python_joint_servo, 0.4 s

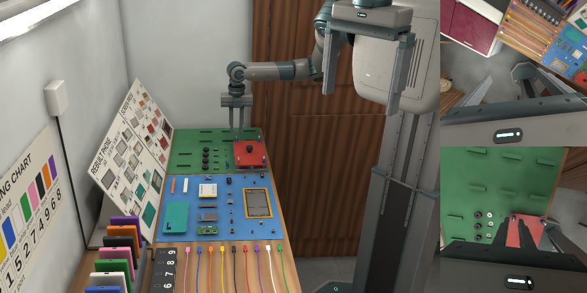R joints -47 31 52 112 -128 93 -79, 118 -655 86, 0 -1 -100, -80 60 0, 26. L joints 116 37 -88 112 -64 98 -103, 500 152 562, 0 0 -100, 0 -100 0, 128. Torso joints 938. Base. Camera 1152 577 843, -54 -70 -46, -79 62 -2
right.servo_j([-0.820, 0.538, 0.915, 1.957, -2.229, 1.629, -1.377])
right.gripper.move(0.026)
left.servo_j([2.020, 0.643, -1.533, 1.952, -1.119, 1.715, -1.791])
left.gripper.move(0.128)
torso.move(0.938)
base.move(0.000, 0.000, 0.000)

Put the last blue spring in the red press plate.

right.servo_j([-0.748, 0.607, 0.825, 2.105, -2.224, 1.744, -1.158])
left.servo_j([2.019, 0.642, -1.533, 1.951, -1.119, 1.715, -1.792])
